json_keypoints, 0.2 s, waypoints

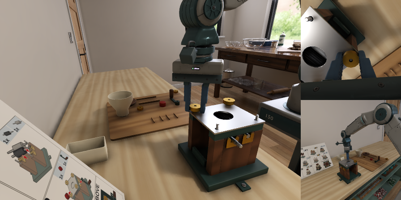R 608 39 154, 0 0 -100, 77 -64 0, 27. Base. Camera 824 374 342, -25 -89 -39, -95 30 -6
{"arm": {"points": [607.9, 38.8, 274.1, 589.9, 54.0, 154.1, 626.0, 23.7, 154.1]}, "base": [0.0, 0.0, 0.000]}

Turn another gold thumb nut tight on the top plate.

{"arm": {"points": [606.4, 39.1, 275.0, 599.7, 46.6, 155.0, 613.1, 31.7, 155.0]}}
